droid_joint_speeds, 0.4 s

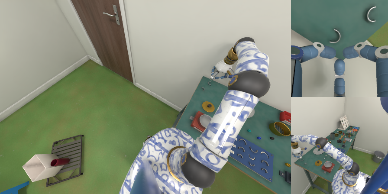R joints -4 52 2 52 -1 77 -95, 668 53 69, 0 1 -100, -18 98 1, 15, tips 0 -15 132, 13 7 133, -13 8 132. Torso joints 419. Base. Camera -6 189 625, 40 28 -87, 58 -82 0

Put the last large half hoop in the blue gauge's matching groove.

[0.02, 0.09, 0.07, 0.18, -0.06, -0.27, -0.27, 0.86, 0.000, -0.007, -0.001, 0.006, 0.003, 0.000, -0.005, 0.002, 0.000, 0.000, 0.000, 0.000, 0.000]
